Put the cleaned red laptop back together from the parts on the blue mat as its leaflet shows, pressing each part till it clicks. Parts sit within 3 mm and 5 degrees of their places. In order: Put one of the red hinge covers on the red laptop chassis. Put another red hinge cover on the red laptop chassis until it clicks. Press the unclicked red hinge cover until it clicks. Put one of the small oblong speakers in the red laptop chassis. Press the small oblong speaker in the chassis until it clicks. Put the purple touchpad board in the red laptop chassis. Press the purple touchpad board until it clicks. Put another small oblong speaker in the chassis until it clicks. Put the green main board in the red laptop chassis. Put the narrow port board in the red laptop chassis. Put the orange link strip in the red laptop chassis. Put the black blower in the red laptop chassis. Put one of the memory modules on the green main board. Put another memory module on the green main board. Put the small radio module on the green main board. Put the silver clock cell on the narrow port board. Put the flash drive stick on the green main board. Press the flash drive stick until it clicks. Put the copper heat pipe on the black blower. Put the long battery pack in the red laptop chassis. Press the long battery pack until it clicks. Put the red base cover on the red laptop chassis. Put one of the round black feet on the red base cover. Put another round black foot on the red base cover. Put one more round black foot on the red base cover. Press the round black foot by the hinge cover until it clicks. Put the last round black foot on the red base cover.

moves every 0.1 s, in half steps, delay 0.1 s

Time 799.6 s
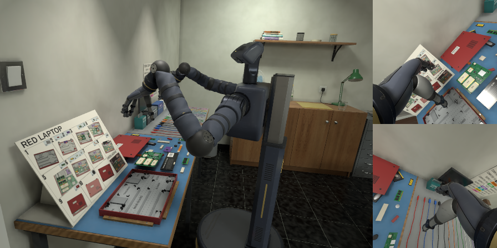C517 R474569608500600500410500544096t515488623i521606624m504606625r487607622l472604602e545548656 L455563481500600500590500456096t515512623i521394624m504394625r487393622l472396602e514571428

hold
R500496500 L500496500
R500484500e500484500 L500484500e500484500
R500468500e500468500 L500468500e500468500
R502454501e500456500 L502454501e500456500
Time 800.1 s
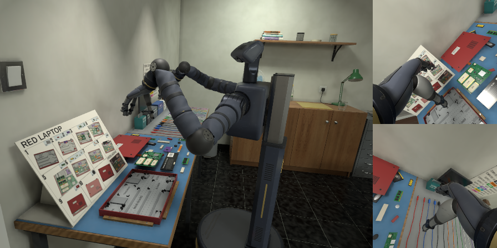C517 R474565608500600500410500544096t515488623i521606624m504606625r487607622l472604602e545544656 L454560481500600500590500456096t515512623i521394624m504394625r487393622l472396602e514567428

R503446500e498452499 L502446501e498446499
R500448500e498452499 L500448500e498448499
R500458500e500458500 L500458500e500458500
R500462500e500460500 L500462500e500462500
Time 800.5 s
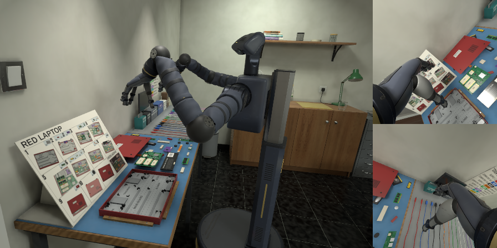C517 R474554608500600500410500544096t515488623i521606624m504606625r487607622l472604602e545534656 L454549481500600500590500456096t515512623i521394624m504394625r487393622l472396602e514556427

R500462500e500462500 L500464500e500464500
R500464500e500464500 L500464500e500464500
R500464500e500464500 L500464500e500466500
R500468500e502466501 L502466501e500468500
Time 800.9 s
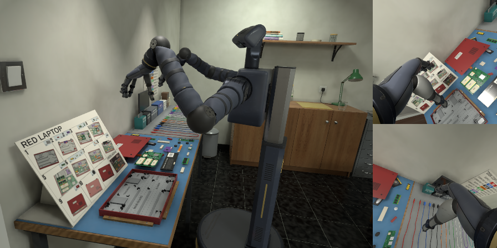C517 R474546608500600500410500544096t515488623i521606624m504606625r487607622l472604602e545526656 L454541481500600500590500456096t515512623i521394624m504394625r487393622l472396602e514548427

R502476501e500472503 L502476501e502478501
Re502488504
hold
L500500500
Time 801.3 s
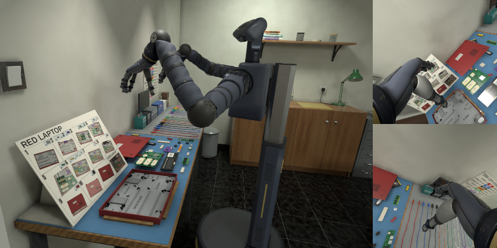C517 R474543608500600500410500544096t515488623i521606624m504606625r487607622l472604602e545522656 L455538481500600500590500456096t515512623i521394624m504394625r487393622l472396602e514545428

hold
hold
R501498498
R501500496497500500500
R500506490492500501500
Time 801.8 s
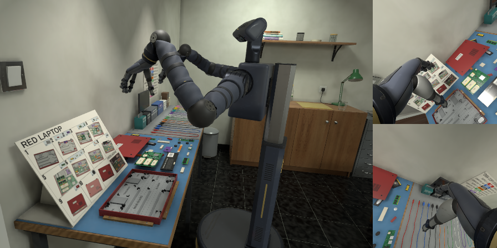C517 R474543608500600500410500544096t515488623i521606624m504606625r487607622l472604602e545523656 L455538481500600500590500456096t515512623i521394624m504394625r487393622l472396602e514545428

R501512483484498501500e505510506
R502514474477498500500e508512509
R505516464468498499500e508520509
R508518453458498498500e508530509
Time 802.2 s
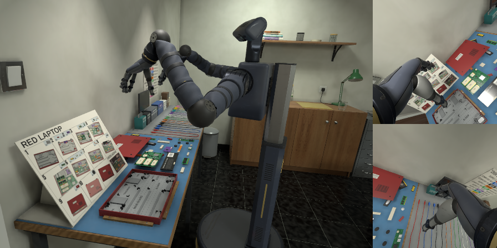C517 R474546603500599485410506543096t515488623i521606624m504606625r487607622l472604602e546526658 L455538481500600500590500456096t515512623i521394624m504394625r487393622l472396602e514545428

R510514444451500498500e510528513
R515510438444502495500e516534515
R518502433435504493500e516540512
R522490431427506490500e520548513
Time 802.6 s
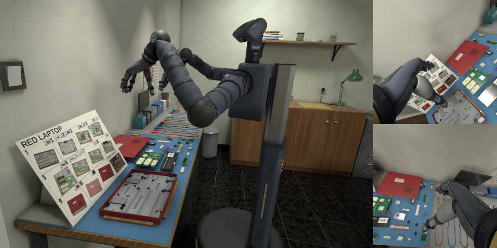C517 R478548588504586449411526536096t515488623i521606624m504606625r487607622l472604602e548533660 L455538481500600500590500456096t515512623i521394624m504394625r487393622l472396602e514545428

R528476433418508485500e526550515
R530460437412512480500e529554515
R530444450407516474500e535552517
R528430466401518468500e537554514
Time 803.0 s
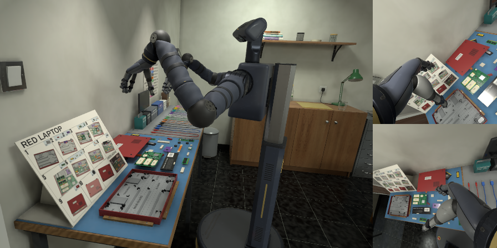C517 R484540572508538408419557517096t515488623i521606624m504606625r487607622l472604602e555544664 L455538481500600500590500456096t515512623i521394624m504394625r487393622l472396602e514545428

R523418487395518460500e541558512
R516410512391518455500e546556510
R508410542389518448500e551556509
R499418570387516441500e555556507
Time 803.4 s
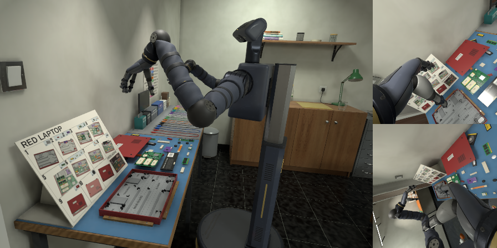C517 R488518572493461408443577472096t515488623i521606624m504606625r487607622l472604602e564556666 L454537481500600500590500456096t515512623i521394624m504394625r487393622l472396602e514545428

R492434597383516436500e559554505
R483456618381516435500e563552503
R479484633380514433500e564548501
R479514643378512432500
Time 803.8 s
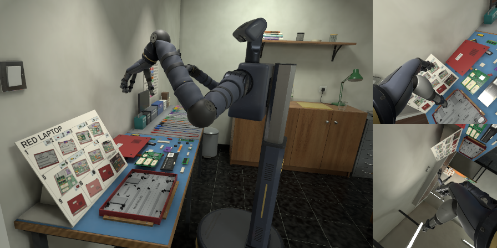C517 R484504592456420459470556423096t515488623i521606624m504606625r487607622l472604602e574564668 L455538481500600500590500456096t515512623i521394624m504394625r487393622l472396602e514545428

R482546645378510432500
R489578640380512433500
R498606627381514435500
R512628610384516434500
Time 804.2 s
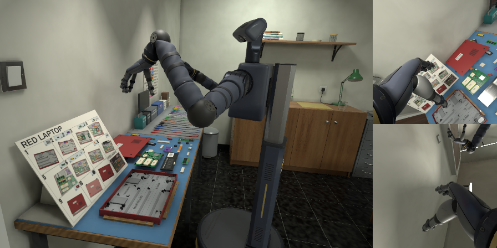C517 R477515626416453528475488404096t515488623i521606624m504606625r487607622l472604602e589572668 L455538481500600500590500456096t515512623i521394624m504394625r487393622l472396602e514545428

R528644589387520437500
R545650567393524439500
R551628552409530448500
R552590544429534458500e527512491
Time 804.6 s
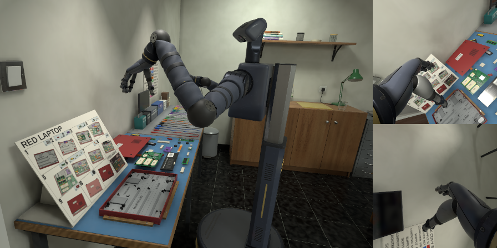C517 R484552649421541546439439450096t515488623i521606624m504606625r487607622l472604602e606575668 L455538481500600500590500456096t515512623i521394624m504394625r487393622l472396602e514545428

R554568538441534462500e517512491
R555560530447534464500e512512491
R560556521451532468500e513512490
R561552512457530470500e513510490
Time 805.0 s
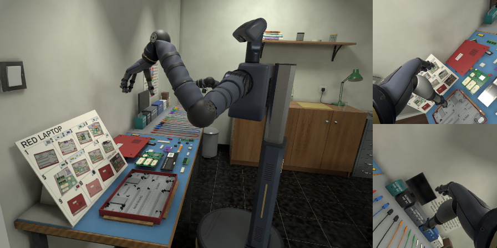C517 R497569656450579536415448494096t515488623i521606624m504606625r487607622l472604602e610578666 L454538481500600500590500456096t515512623i521394624m504394625r487393622l472396602e514545428

R562548505462528471500e512510491
R560542501465524470500e508508493
R560538498469522471500e508508493
R556530495474520475500e508506493
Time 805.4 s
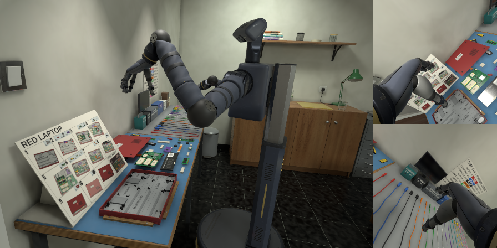C517 R511580657475595519407471524096t515488623i521606624m504606625r487607622l472604602e613580664 L455538481500600500590500456096t515512623i521394624m504394625r487393622l472396602e514545428

R550526493479518479500e506504495
R543520493482516481500e505504496
R538516494485512483500e505502496
R531512496488510486500e504502498
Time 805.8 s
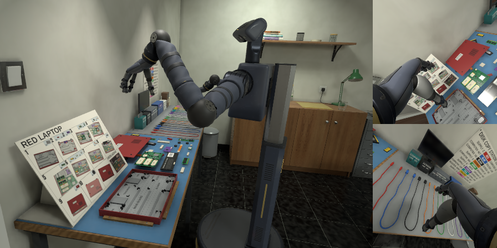C517 R522585655491599507408489538096t515488623i521606624m504606625r487607622l472604602e615581663 L455537481500600500590500456096t515512623i521394624m504394625r487393622l472396602e514545428

R524508498491508488500e501502498
R515506497495504494500
R507502498498502496500
R504500498
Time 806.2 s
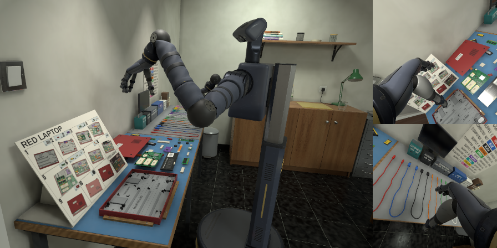C517 R528587654499600500410499544096t515488623i521606624m504606625r487607622l472604602e616581662 L455537481500600500590500456096t515512623i521394624m504394625r487393622l472396602e514545428

hold
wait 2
L500500500
L499504502497504500500
L498512503496508499500
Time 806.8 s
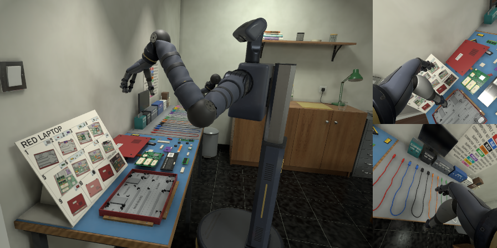C517 R528587654500600500410500544096t515488623i521606624m504606625r487607622l472604602e616581662 L454538481500600499589500455096t515512623i521394624m504394625r487393622l472396602e514545428

L498518506493514500500e498508503
L496524509490518500500e491512508
L495530514487524500500e490514510
L493534515486530502500e489512511
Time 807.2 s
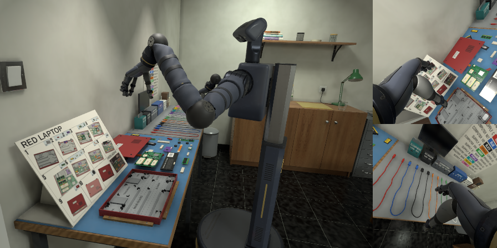C517 R528587654500600500410500544096t515488623i521606624m504606625r487607622l472604602e616581662 L454542482500600493584496446096t515512623i521394624m504394625r487393622l472396602e513546428

L493538520483534502500e489514511
L495544524482540501500e487518513
L495548529480546503500e484518518
L493550535479550504500e480516520
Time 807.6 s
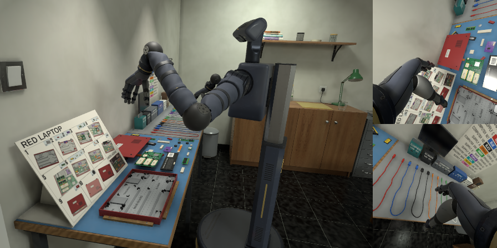C517 R528587654500600500410500544096t515488623i521606624m504606625r487607622l472604602e616581662 L452553487494598479561487422096t515512623i521394624m504394625r487393622l472396602e510550432

L492552540479554504500e479516521
L493552542478558506500e476514525
L495552546478562506500e475514526
L497552550478566506500e475516529
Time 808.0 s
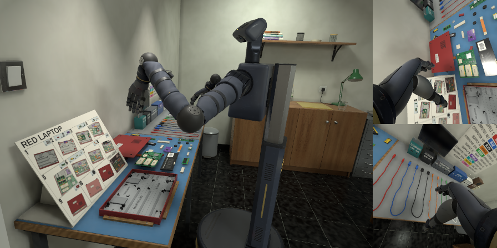C517 R528587654500600500410500544096t515488623i521606624m504606625r487607622l472604602e616581662 L449564496479592468523473407096t515512623i521394624m504394625r487393622l472396602e504553437

L499550554478570509500e474510531
L500548556478572509500e473504529
L502546557478572509500e471502531
L503544558480574510500e473500532
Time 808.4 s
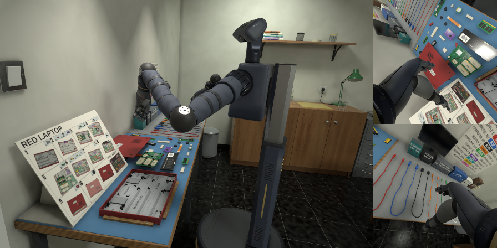C517 R528587654500600500410500544096t515488623i521606624m504606625r487607622l472604602e616581662 L448575508456585469475456414096t515512623i521394624m504394625r487393622l472396602e498555444

L505542559480574510500e473496532
L506538555480572510500e473494532
L508536552480568510500e474490531
L511534548481566508500e477488527
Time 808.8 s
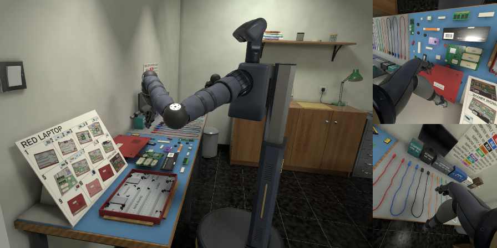C517 R528587654500600500410500544096t515488623i521606624m504606625r487607622l472604602e616581662 L448582520439578483442442442096t515512623i521394624m504394625r487393622l472396602e493554449

L510530543482564507500e479488524
L509526537482558507500e480486523
R500500500 L510524533484554505500e482486524
L509522527485548503500e484486521
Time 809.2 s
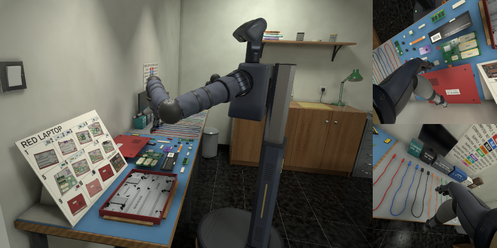C517 R528587654500600500410500544096t515488623i521606624m504606625r487607622l472604602e616581662 L449589531432573505427433487096t515512623i521394624m504394625r487393622l472396602e486551456

L509520522488542503500e487488517
L507516518488536503500e488488516
L506512512490528503500e491490516
L506510509492522501500e493490510
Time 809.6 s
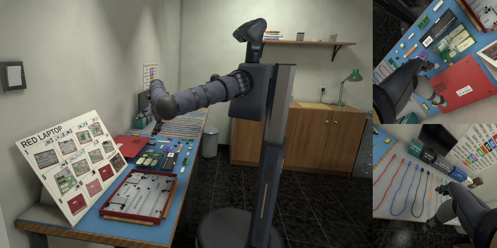C517 R528587654500600500410500544096t515488623i521606624m504606625r487607622l472604602e616581662 L451593536433573517429431514096t515512623i521394624m504394625r487393622l472396602e484548460

L504508505494516501500
L500502503497508500500
hold
hold
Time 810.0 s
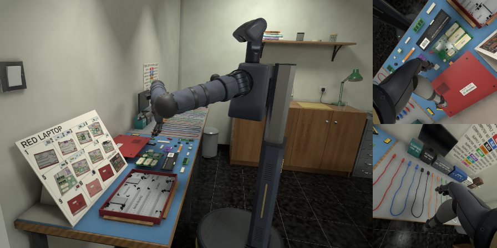C517 R528587654500600500410500544096t515488623i521606624m504606625r487607622l472604602e616581662 L451594537435573520430432522096t515512623i521394624m504394625r487393622l472396602e483548461

L500502500t500499500i500501500m500501500r500501500
L500512500t500491501i500509501m500509500r500509500l500507504
L501524498t500488501i500513501m500512500r500512500l500509505
L501542498t500485501i500514501m500512500r500512500l501509504
L500556500t500487500i500512500m500512500r500512500l501510504
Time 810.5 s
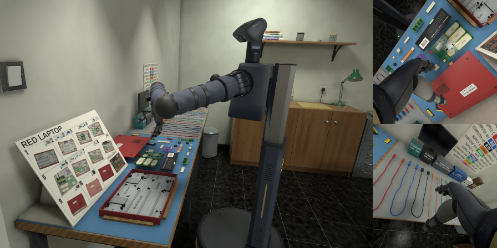C517 R528587654500600500410500544096t515488623i521606624m504606625r487607622l472604602e616581662 L451598537435573520430432522082t515502624i521406625m504404625r487403622l472403606e484550461

L502558501t500488500i500511500m500512500r500512500l500508502
L502548501t500487500i500511500m500512500r500512500l500513502
L500534500t500488500i500512500m500512500r500512500l500513500
L501522498t500490500i500512500m500512500r500512500l500511500
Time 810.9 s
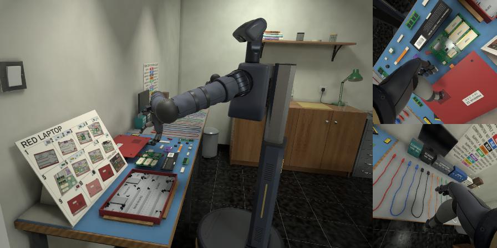C517 R528587654500600500410500544096t515488623i521606624m504606625r487607622l472604602e616581662 L451610537435573520430432522052t515486624i521420626m504419625r488418622l472417610e485554461

L500512500t500491500i500511500m500512500r500512500l500511500
L500504500t500492500i500506500m500505500r500505500l500505500
Lt500497500i500504500m500505500r500505500l500505500
Lm500501500
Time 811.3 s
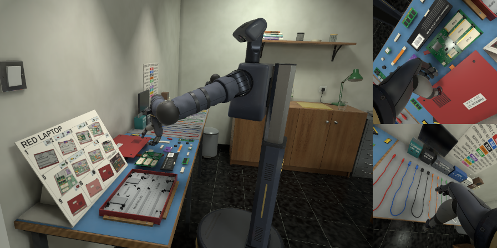C517 R528587654500600500410500544096t515488623i521606624m504606625r487607622l472604602e616581662 L451612537435573520430432522029t515475625i521432626m504430625r488430622l472429609e485554461

Lt500495499i500504499m500503499
Lt500498500i500500499m500501500
Li500499500
hold
L500502500
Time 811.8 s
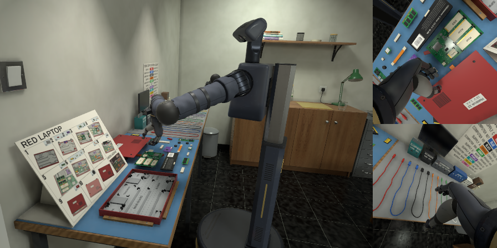C517 R528587654500600500410500544096t515488623i521606624m504606625r487607622l472604602e616581662 L451612537435573520430432522025t515473624i521433625m504433625r488433622l472431609e485554461

L497514500
L494528501
L490534503
L486534502502500501500
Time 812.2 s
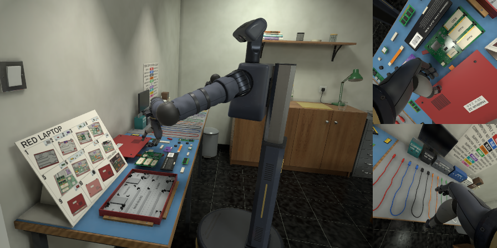C517 R528587654500600500410500544096t515488623i521606624m504606625r487607622l472604602e616581662 L450617537435573520430432522025t515473624i521433625m504433625r488433622l472431609e485556462

L476524505
L471514505
L472506507
L478502506
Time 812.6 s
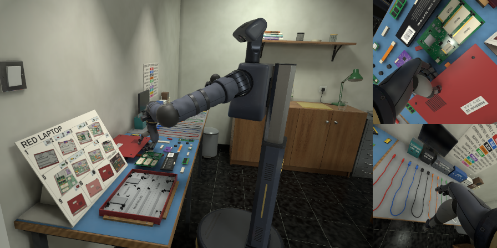C517 R528587654500600500410500544096t515488623i521606624m504606625r487607622l472604602e616581662 L444621538434573520430431521025t515473624i521433625m504433625r488433622l472431609e485558464

L488500503
hold
hold
Lt500496500i500504500m500504500r500504500l500504500
Lt500495500i500505500m500505500r500505500l500505500
